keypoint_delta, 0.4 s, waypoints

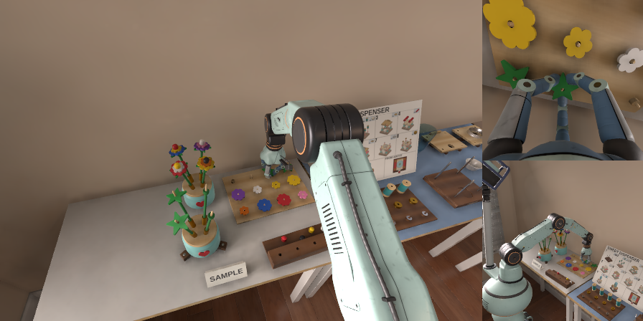R 122 707 618, 1 100 2, -100 1 -5, 23, tips 0 -13 147, 12 7 147, -28 16 147. Base. Head -16 46. Camera 1533, 0 72 70, 100 0 0

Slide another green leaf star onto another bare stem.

R487444455478501503510500507t500510494i487492492m514492494 B500500500 E500500
